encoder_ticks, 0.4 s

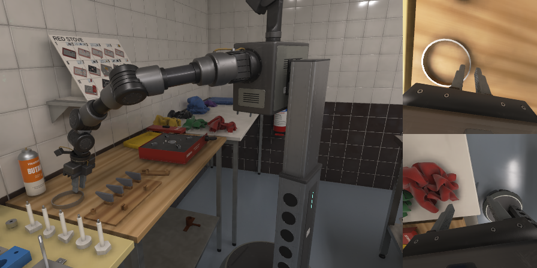R joints 100 59 -118 132 -72 -19 50, 403 -381 133, 16 -7 -98, -93 -34 -13, 76. L joints 82 67 -121 62 -40 9 -68, 499 697 32, 24 9 -97, 33 -94 0, 23. Torso joints 862. Camera -444 1059 513, 62 -73 -30, -77 -64 -2
3187,2722,701,3545,1229,1832,2619,76,2985,2807,672,2748,1592,2147,1280,23,862

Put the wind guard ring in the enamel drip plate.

3187,2723,701,3546,1229,1832,2619,76,2955,2793,676,2727,1615,2153,1291,23,862
